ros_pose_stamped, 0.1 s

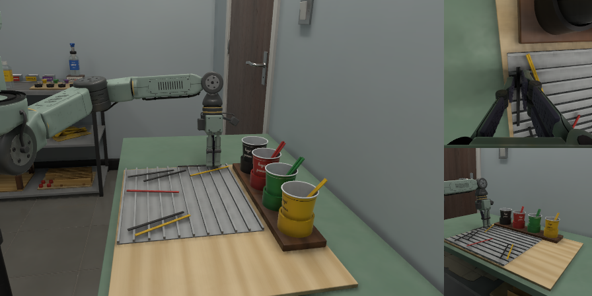R 729 260 37, 0 -20 -98, -2 -98 20, 13. Base. Camera 539 -736 455, 20 92 -35, 98 -20 4
pose: {position: {x: 0.7286, y: 0.2601, z: 0.0367}, orientation: {x: 0.995, y: -0.012, z: 0.001, w: 0.103}}
gripper: {position: 0.0127}
base: {forward: 0.0000, left: 0.0000, turn_left: 0.000}

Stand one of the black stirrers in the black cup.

pose: {position: {x: 0.7286, y: 0.2599, z: 0.0368}, orientation: {x: 0.995, y: -0.007, z: 0.001, w: 0.103}}
gripper: {position: 0.0077}
base: {forward: -0.0001, left: -0.0002, turn_left: 0.000}
